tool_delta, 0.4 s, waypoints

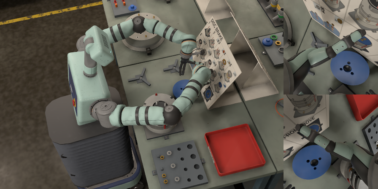R 147 1579 1177, -35 69 63, 6 69 -72, 76, tips 101 3 42, 18 92 103, 3 92 105. L 124 1578 1286, -6 70 -72, 24 -69 -69, 76, tips 101 -4 42, 18 -92 103, 3 -93 105. Base. Camera 2545, -6 80 59, 100 7 0

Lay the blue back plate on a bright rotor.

R501505507501501501499t500500501i500500501m500501500 L502495508500499500499t500500500i500501501m500500500 B501501500
